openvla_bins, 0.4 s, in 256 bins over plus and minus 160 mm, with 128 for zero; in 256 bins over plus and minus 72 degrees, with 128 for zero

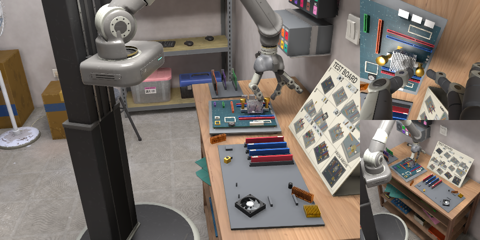R 349 -98 1505, 7 89 45, 97 -15 16, 30, tips 0 -28 176, 30 121 160, 0 26 178, -30 125 157. Base. Camera 717, -7 -89 -46

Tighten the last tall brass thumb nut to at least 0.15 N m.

128 131 130 126 91 109 50 128 128 128 128 128 128 128 128 128 128 128 128 128 128 128
